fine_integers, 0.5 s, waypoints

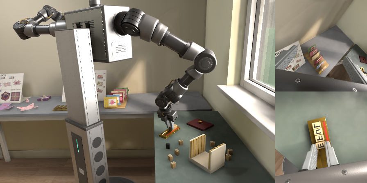R 268 -325 802, 34 0 -94, -1 -100 0, 20. L 297 534 1374, 74 -29 -60, -24 -96 16, 110. Base. Camera -685 -957 1370, 70 65 -28, 67 -74 -5
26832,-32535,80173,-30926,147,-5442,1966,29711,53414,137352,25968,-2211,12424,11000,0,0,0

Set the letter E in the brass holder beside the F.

27147,-32542,79391,-30921,151,-5449,0,29750,53429,137349,25969,-2213,12424,11000,1,-1,-4
